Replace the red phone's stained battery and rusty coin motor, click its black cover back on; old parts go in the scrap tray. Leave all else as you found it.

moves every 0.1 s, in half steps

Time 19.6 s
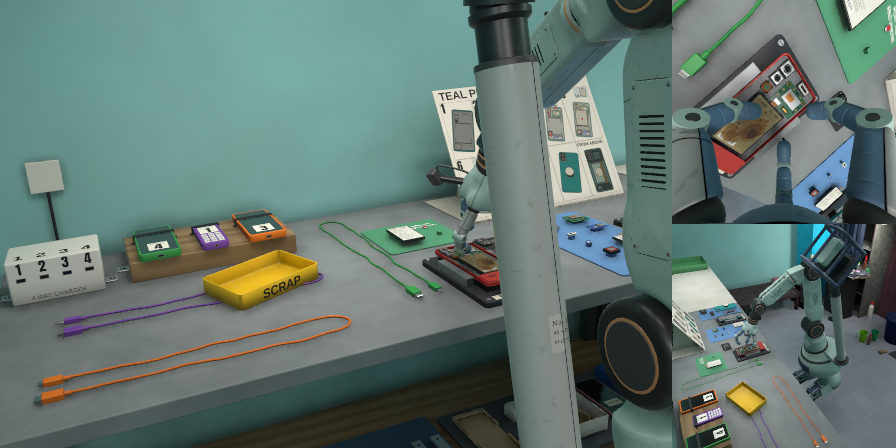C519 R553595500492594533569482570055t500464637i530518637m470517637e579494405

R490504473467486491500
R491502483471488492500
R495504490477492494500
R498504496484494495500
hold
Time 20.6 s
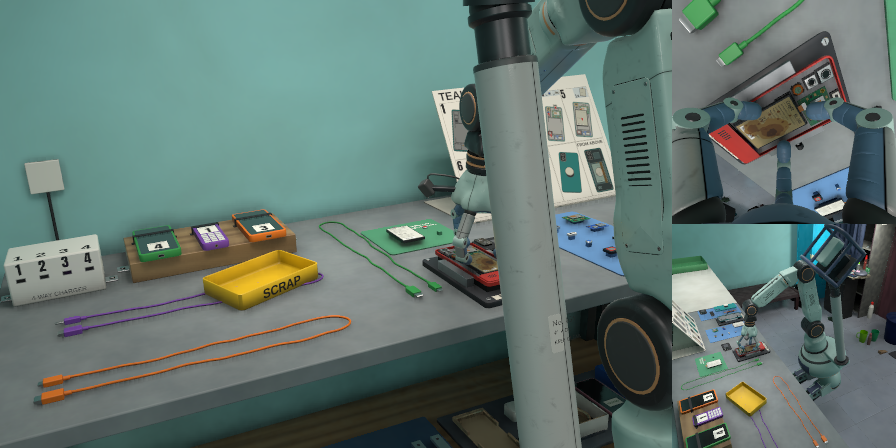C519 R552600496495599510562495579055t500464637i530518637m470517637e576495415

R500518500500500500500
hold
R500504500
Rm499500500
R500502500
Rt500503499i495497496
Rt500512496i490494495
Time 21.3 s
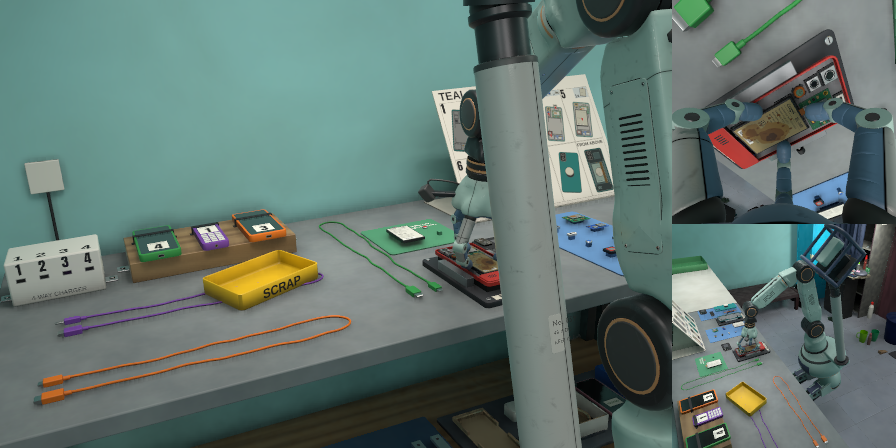C519 R552601496495599510561495579051t500467636i528516635m470517637e576496416

hold
Rt500499500i501501500m503498499
Rt500501499i501500500m508494497
Ri499500500m509494497
Rt500507495i495497496m510494494
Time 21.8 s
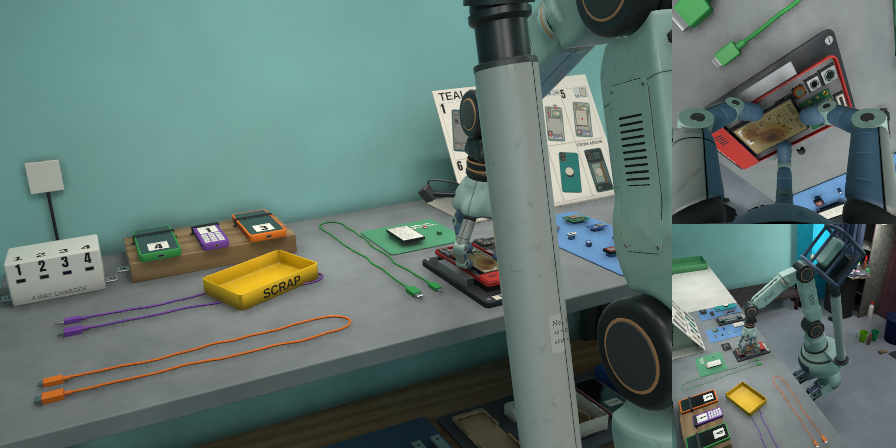C519 R552601496495599510562495579047t500466636i523513633m471518636e576496416

R500500500i495497496m510493493
R500498500t500509494i496498496
R500494500i497498498m510491493
hold
R502494502t500510495i498499499m511489492
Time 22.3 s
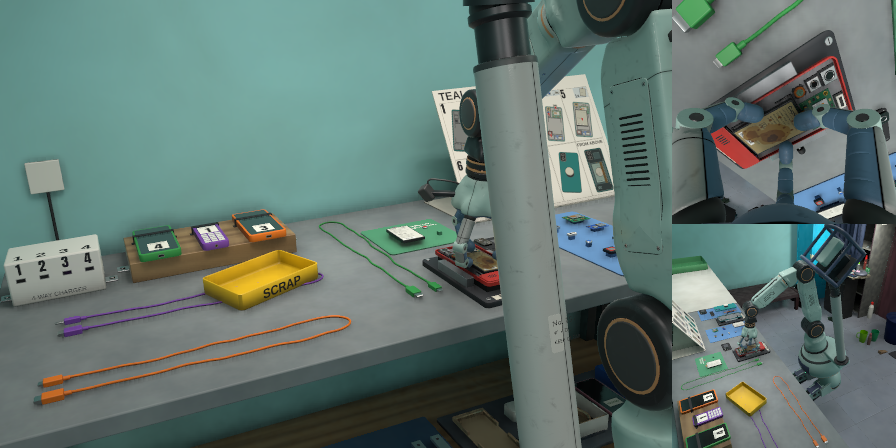C519 R551601495495599510562495579042t500467633i518510628m472519634e576496416

hold
R500496500t500511495i498499499m512488492
R500496500
R502496500
R502496500m511486493
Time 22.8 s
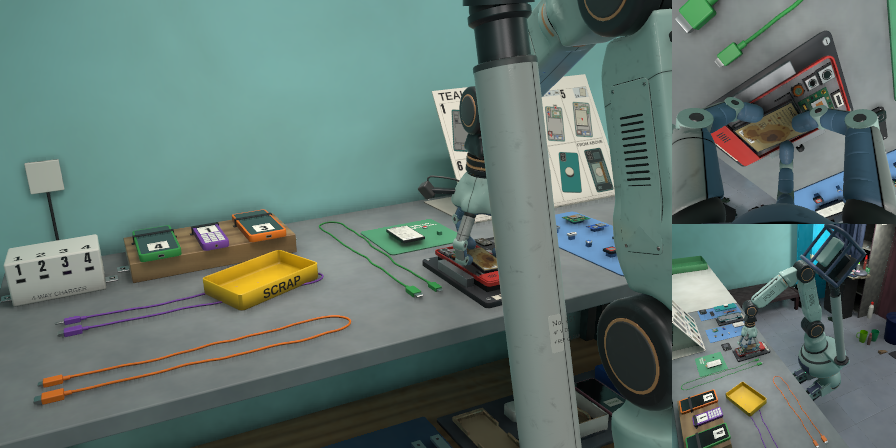C519 R552600496495599510562495578041t500467634i516509627m473520634e576495415

R502492500
R500490500
R500488500
R500488500
R500492500m510485493
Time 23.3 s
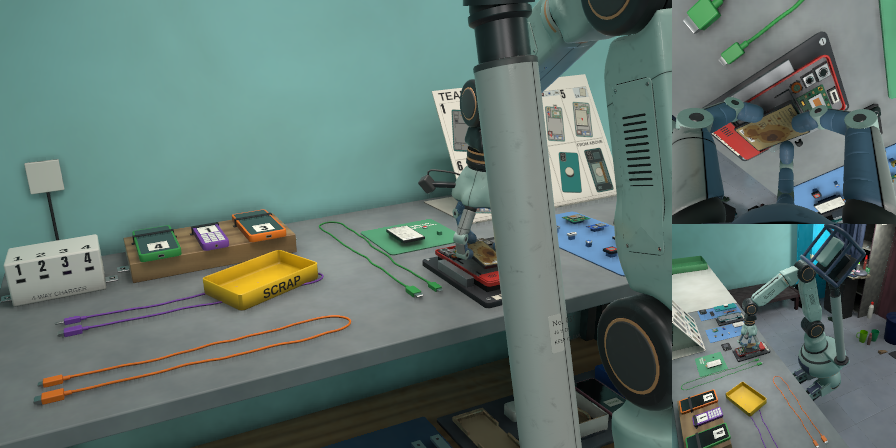C519 R552597496495599510562495579041t500467634i516509627m473520634e576495414

hold
hold
R498494500504500502500
R496488498510498503500t500510496i501501501m508485494
R488482497519496507500i502501501m507486494
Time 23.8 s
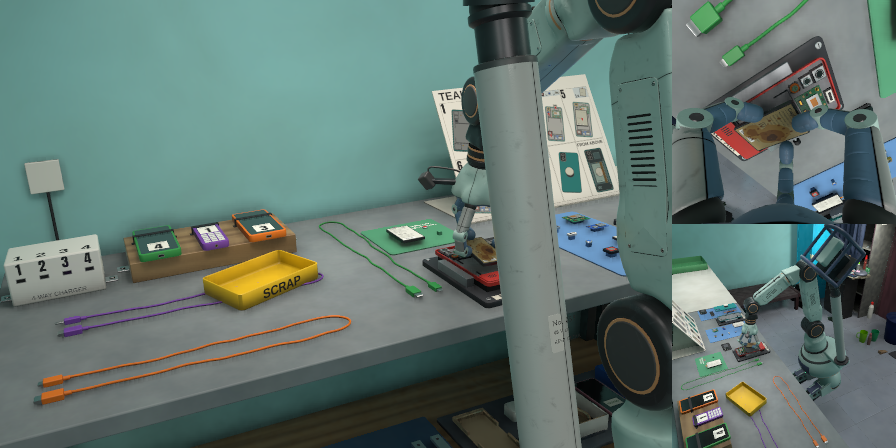C519 R551595496493599515561492579041t500467634i516509628m472519634e577495412

R480478498525496510500
R466476499531494512500t500509496m507487494
R452476500533492513500
R436478501534492517500i501501501m507487495
R424478502530490518500
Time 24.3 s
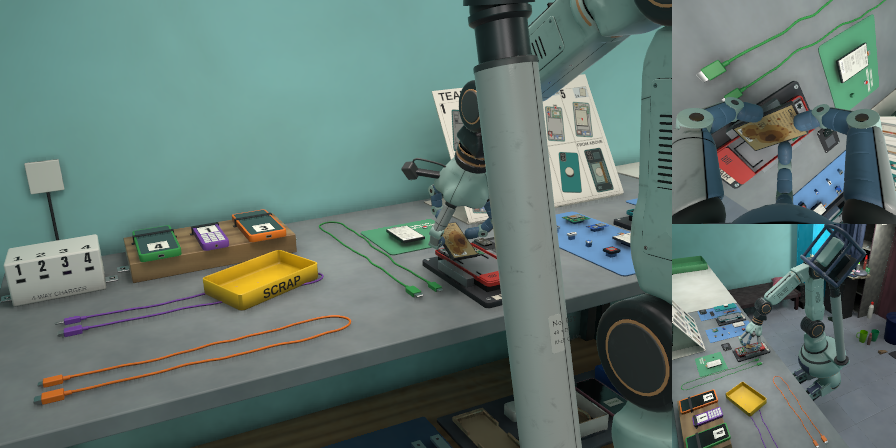C519 R538589496480588542558476578043t500467634i518510629m470518634e583493400

R410480503525488516500m508488495
R398484506521488516500
R394490507513488513500
R388494505509488509500
R388498505502488506500
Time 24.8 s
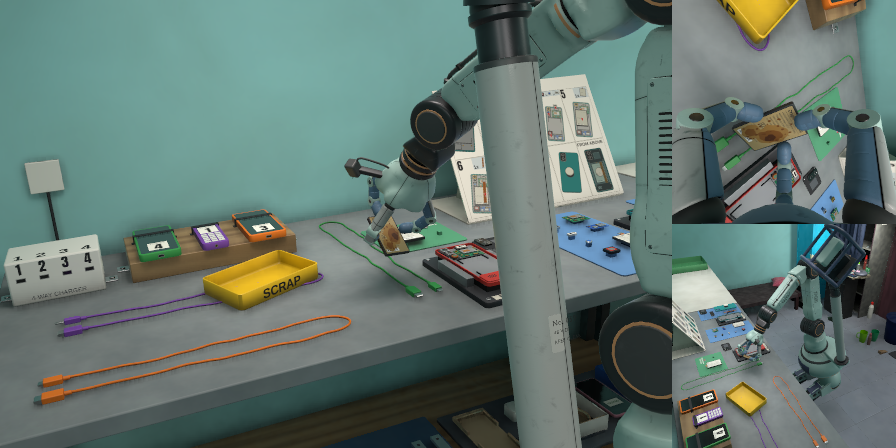C519 R509585498465579551552471580044t500467634i518511629m470518635e583494407

R390500507498490502500
R388502509496490496500
R390506507495488492500
R392510507493488491500
R394512507491488489500
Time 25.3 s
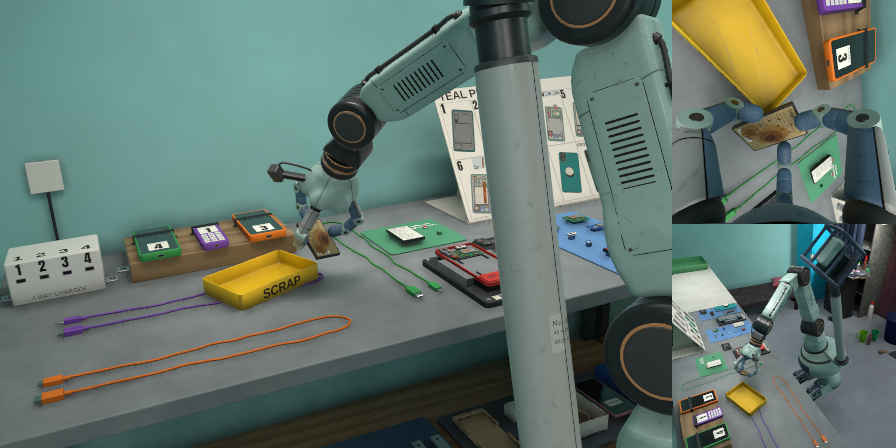C519 R482586499465583544543472586044t500467634i518511629m470518635e568499423

R402516508491488487500
R416518507491490487500
R440518505493492489500
R464518501495492492500
R486510501
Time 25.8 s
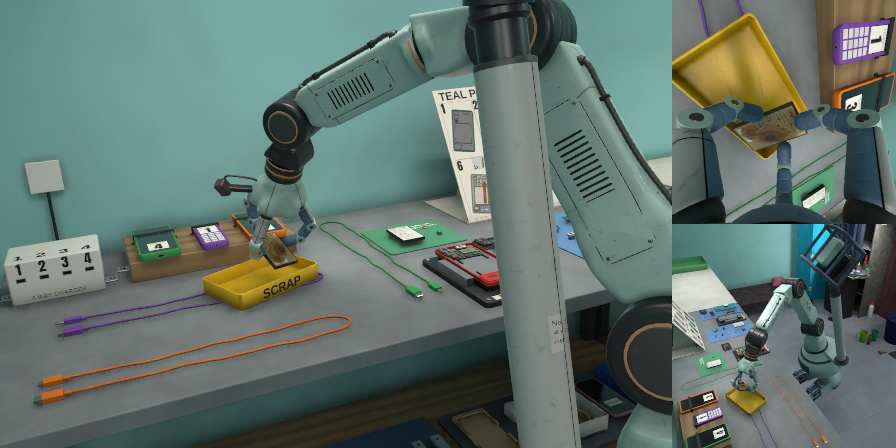C519 R462592500472589535532474591044t500467634i518511629m470518635e550508433

R496504500500498498500
hold
hold
R498498500502498498500
R496502500502494496500
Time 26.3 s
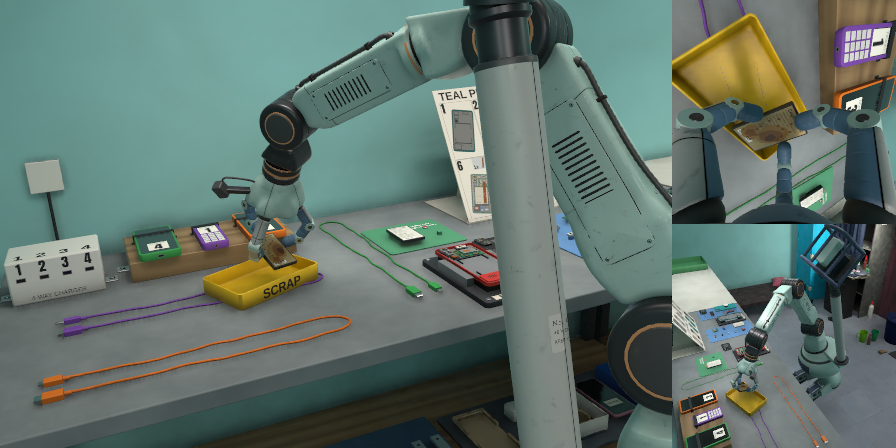C519 R462592500473590535530473591044t500467634i518511629m470518635e549508433

R492518499500490494500
R490532499499490492500
R494538498
R498534498
R500530500
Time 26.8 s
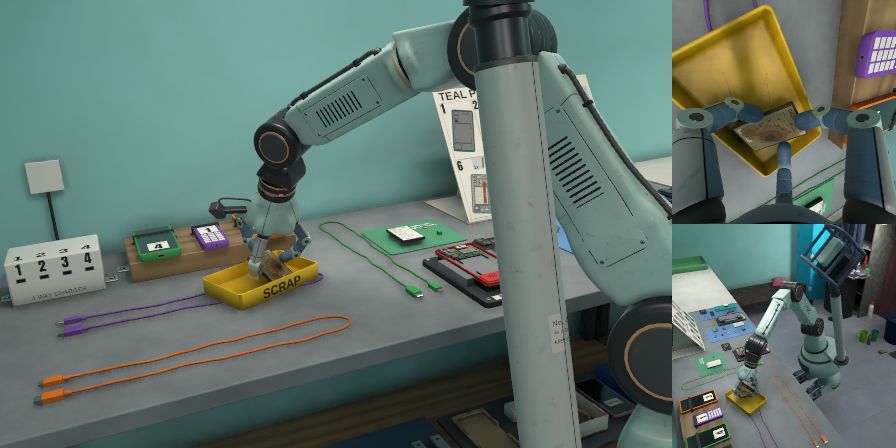C519 R460600500475591533524472593044t500467634i518511629m470518635e545511435

R500524502
R500520500
R502516500
R500510500
R500504500
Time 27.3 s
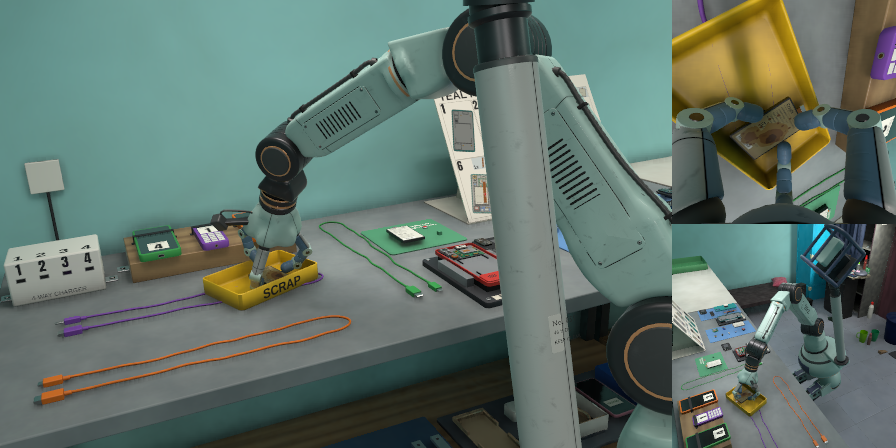C519 R460605500475591534524472593044t500467634i518511629m470518635e544512436

hold
hold
Rt500504498m505494497
Rt500501500m501500500
Rt500498503i502501500m498501503
Rt500495505i504502500m496502505
